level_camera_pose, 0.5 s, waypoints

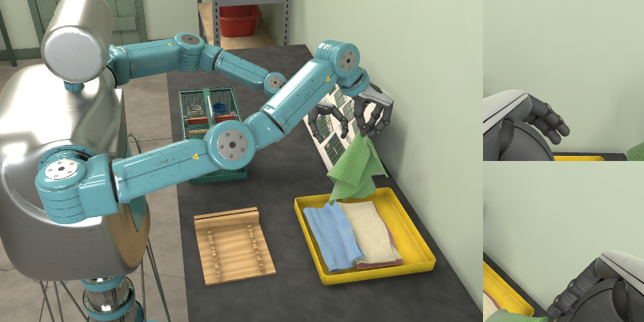R 288 614 929, 0 100 0, 98 0 19, 0, tips 14 37 124, 21 49 125, 5 48 126. L 250 764 1130, 27 52 -81, -96 7 -28, 55, tips 15 -12 124, 21 -81 125, 4 -81 125. Base. Camera 1855, 0 60 80, 100 1 0
R572654482500600500598500519000t500500500i500500500m500500500 L562691533527552419404507472055t500500500i500500500m500500500 B500500500

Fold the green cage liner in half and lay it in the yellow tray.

R570650483500600500599500515000t506536482i497477488m500489493 L557691528544537418410512458045t501495500i500504500m500504500
